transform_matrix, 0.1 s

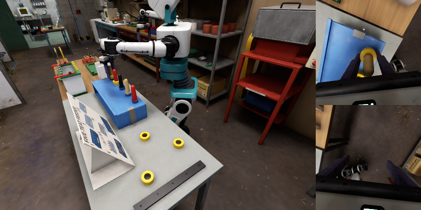R 400 -439 275, 0 0 -100, -50 -87 0, 128. L 538 88 138, 1 0 -100, -25 -97 0, 53. Base. Camera -101 1141 643, 20 -79 -57, -98 -21 -4
right matrix: 0.867 -0.497 0.003 0.400 -0.497 -0.867 -0.001 -0.439 0.004 -0.001 -1.000 0.275; gripper: 0.128
left matrix: 0.969 -0.245 0.006 0.538 -0.245 -0.970 -0.001 0.088 0.006 -0.001 -1.000 0.138; gripper: 0.053
base: 0.000 0.000 0.000

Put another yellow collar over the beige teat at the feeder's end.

right matrix: 0.867 -0.497 0.003 0.400 -0.497 -0.867 -0.002 -0.440 0.004 0.000 -1.000 0.275
left matrix: 0.747 -0.665 -0.002 0.537 -0.665 -0.747 0.002 0.089 -0.003 0.000 -1.000 0.135; gripper: 0.045
